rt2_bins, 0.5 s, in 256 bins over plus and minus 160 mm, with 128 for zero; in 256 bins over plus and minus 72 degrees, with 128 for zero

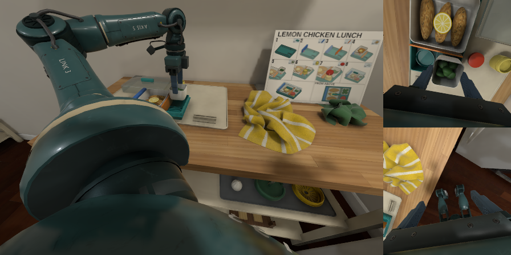R 416 -18 247, 0 0 -100, 0 -100 0, 110. L 294 531 93, -1 0 -100, 69 73 -1, 64. Base. Head 58 42. Camera 74 71 321, 39 63 -67, 85 -53 0

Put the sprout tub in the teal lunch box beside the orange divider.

0 128 128 128 128 128 128 0 128 128 103 128 128 128 130 128 128 128 128 128
